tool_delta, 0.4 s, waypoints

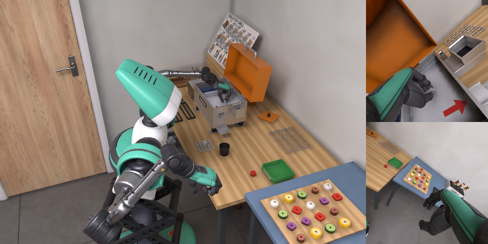R 39 866 808, 0 100 0, 97 0 23, 34, tips 15 22 125, 24 71 125, 7 71 125, -10 40 66, -21 39 59. L 202 1098 1749, 3 100 7, -95 5 -31, 3, tips 16 -37 124, 24 -55 126, 7 -55 125, -10 -43 56, -22 -42 51. Base. Camera 1265, -2 58 81, 100 4 0

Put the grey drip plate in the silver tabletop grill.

R500500500t500500500m500501500r500500500l500500500 L500500501500500500505t500503500i500497500m501497500r500500500l500500500 B500500500
